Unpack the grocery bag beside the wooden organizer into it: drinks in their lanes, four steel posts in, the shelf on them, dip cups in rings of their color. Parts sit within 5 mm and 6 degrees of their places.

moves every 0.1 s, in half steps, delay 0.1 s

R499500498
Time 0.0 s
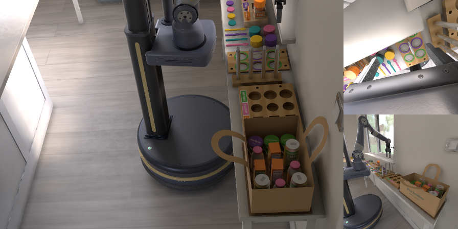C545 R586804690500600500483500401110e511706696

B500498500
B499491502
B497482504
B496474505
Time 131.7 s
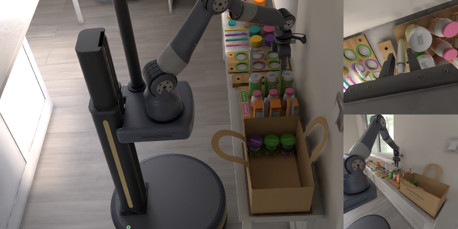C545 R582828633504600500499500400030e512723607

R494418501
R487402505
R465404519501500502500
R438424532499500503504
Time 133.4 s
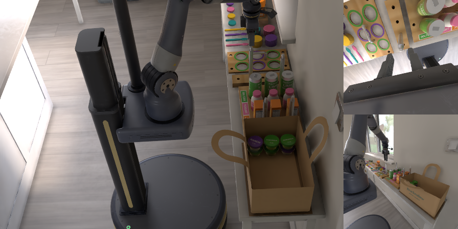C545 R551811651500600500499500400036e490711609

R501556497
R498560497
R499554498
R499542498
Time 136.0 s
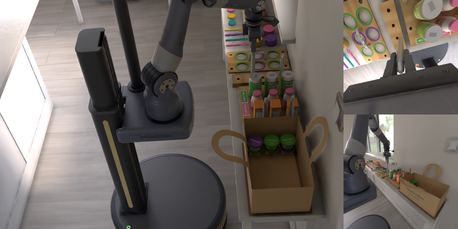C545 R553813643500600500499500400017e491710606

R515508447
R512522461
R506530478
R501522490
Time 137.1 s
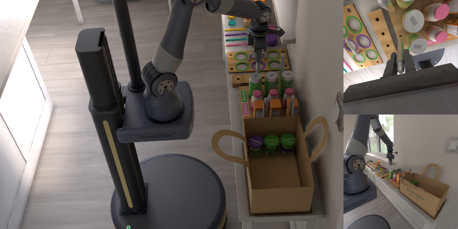C545 R557819633500600500499500400017e494711604

hold
hold
R499502498
R499508498
R497514499
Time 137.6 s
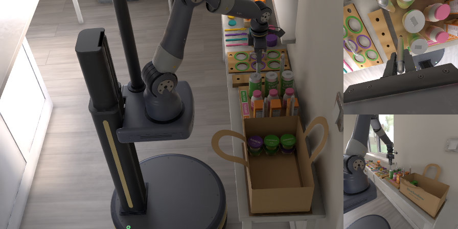C545 R557820634500600500499500400017e494711604

R497518499
R499520498
R499524498
R498526497
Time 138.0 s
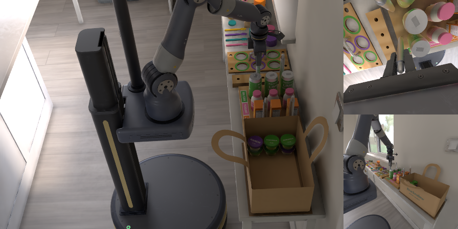C545 R557824634500600500499500400017e496712605

R499524498
R499512498
hold
hold
R499504498500500500513
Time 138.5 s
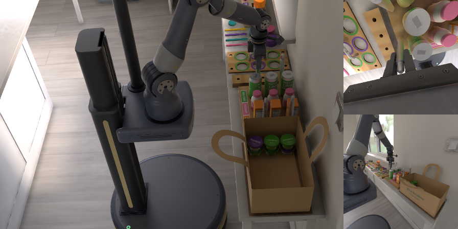C545 R557828633500600500499500400017e498714606

hold
hold
hold
hold
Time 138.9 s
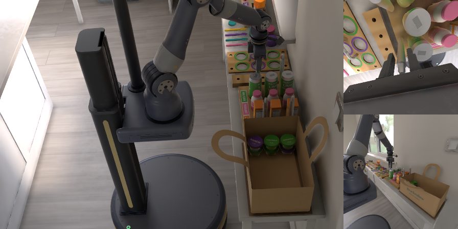C545 R557828633500600500499500400030e499714606

hold
hold
hold
R499472498
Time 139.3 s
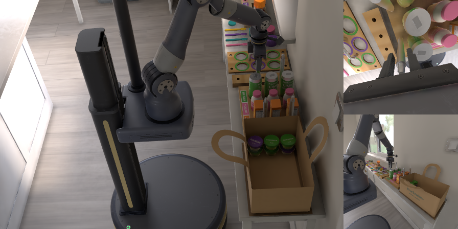C545 R557828633500600500499500400030e499714606

R499444498
R499420503
R499414510
R503436533
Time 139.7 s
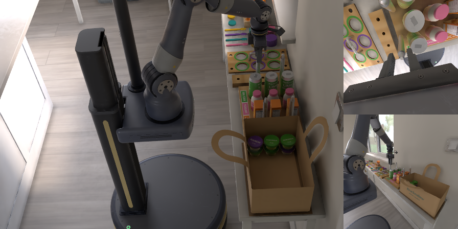C545 R557815634500600500499500400030e493711604

R507468559
R513508585
R514534599500502500500
R509540583
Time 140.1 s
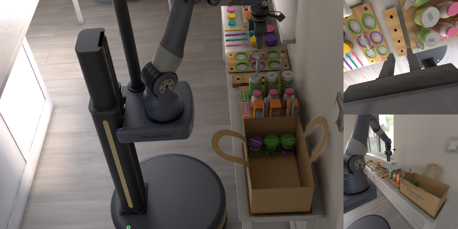C545 R559811649500600500499500400030e493712608

R506534561502500499503
R506532550502500499500
R507536551
R510552568
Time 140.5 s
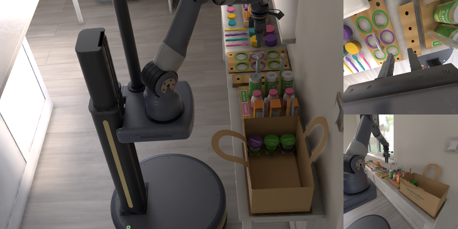C545 R561821665500600500498500400033e502720620

R510568584500502500500
R511580586
R509582574
R505570548
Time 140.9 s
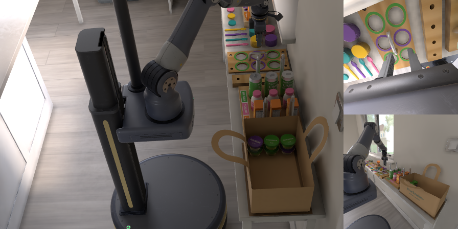C545 R563838683500600499497499400033e509735634

R503550521
R500524504
hold
R499498498502500499500
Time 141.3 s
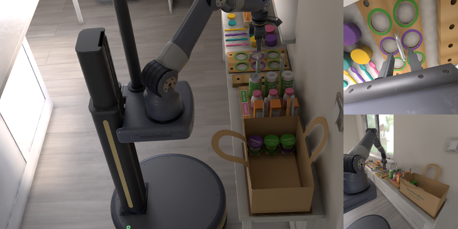C545 R563845686500600499497499400033e511740638

R499498498
hold
R499500498
R497514499
R496530500
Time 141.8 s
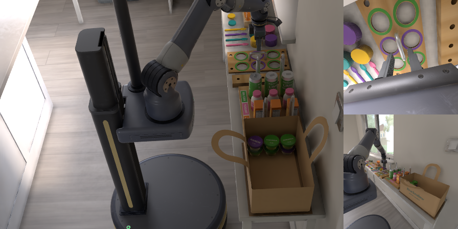C545 R563845686500600500497500400033e512740638

R496542500
R497546499
R499536498
R498524497
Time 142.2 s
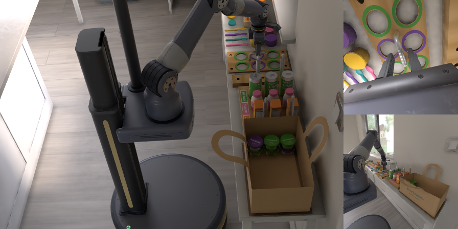C545 R563855687500600500497500400033e514745640

R499508498
hold
hold
R499498498500500500475
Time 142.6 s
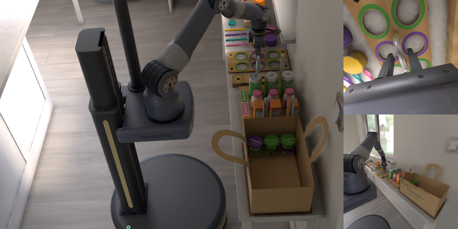C545 R563857687500600500497500400033e514746640

hold
hold
hold
hold
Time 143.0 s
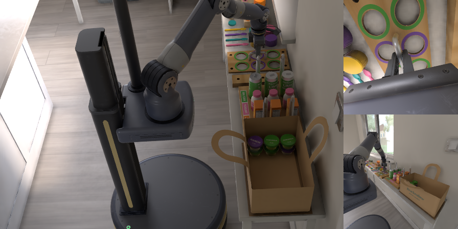C545 R563857686500600500497500400011e514746640

hold
R499498498500500500495
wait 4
R492476498
R483454499
R453446500
R427448499
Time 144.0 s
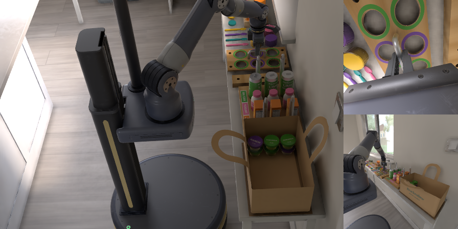C545 R560851686500600500497500400011e510740639

R421438500
R432424499
R457402498
R484380496500502500500
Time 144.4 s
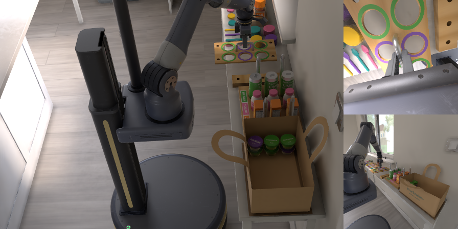C545 R545837687500600500497500400011e498726634

R501374483500508500500
R510378466500518500500
R517394439500532500500
R524414414500544500500
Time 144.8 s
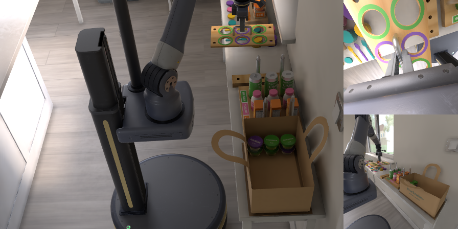C545 R545813683500600500490500401011e493718626

R530442394500554500500
R532464381500562500500
R533478378500564500500
R533482376500564500500
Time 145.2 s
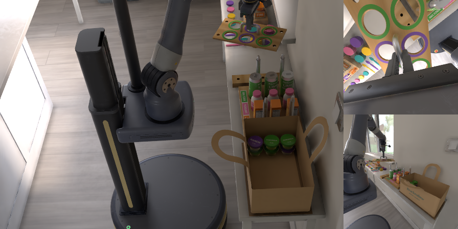C545 R552799661500600500452500412011e489711612

R533484376499562498500
R533486376499562498500
R533488376500564500500
R535494375498566501500
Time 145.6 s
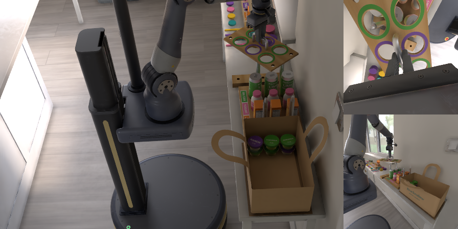C545 R560796631500600501413500450011e487707598

R535502379497564499500
R531510387499558498500
R521520418500540500500
R512526453500524500500
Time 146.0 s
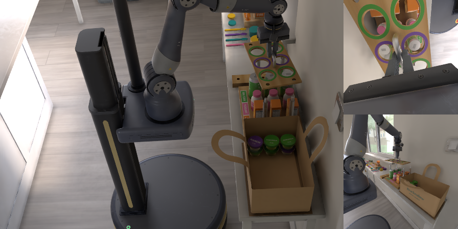C545 R567797606500600501400500494011e490708592

R507518480
R501504495499502498500
hold
hold
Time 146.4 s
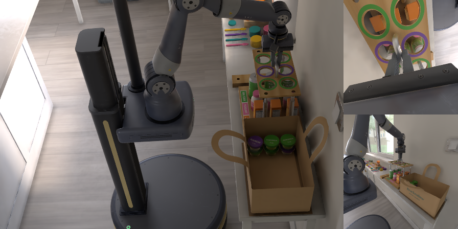C545 R569800602500600500400500501011e491708591

R497502499
R497508499
R497514499
R497518499
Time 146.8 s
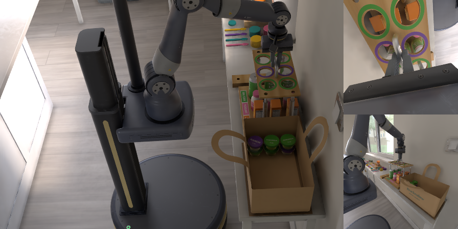C545 R569802602500600500400500501011e492708591

R500520500
R500522500
R499522498
R497520499
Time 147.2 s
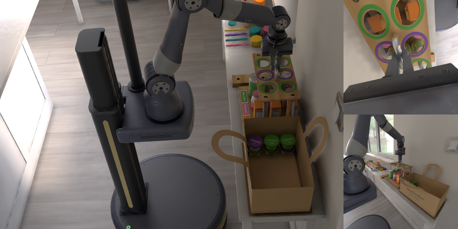C545 R569807602500600500400500501011e494709592

R497512499
hold
hold
R499500498500500500513
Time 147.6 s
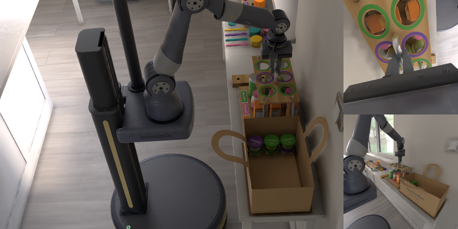C545 R569809602500600500400500501011e495710592

hold
hold
hold
hold
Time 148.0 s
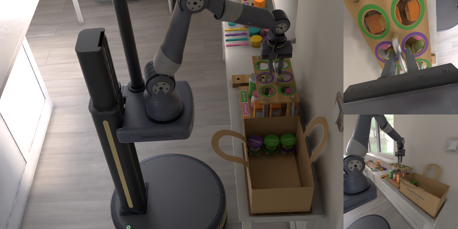C545 R569809602500600500400500501024e495710592

hold
R498476497
R496452493501496502504
R490438478504488500500
R481440460507480500508
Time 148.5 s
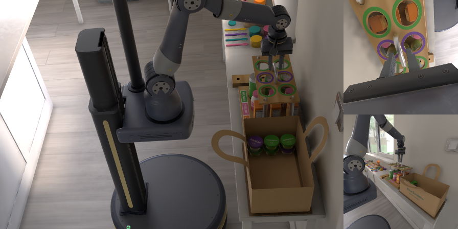C545 R568801600500600502400500497028e491708590

R470466437513468502500
R461498418515458502509
R456522405516452504500
R454536402517450506509
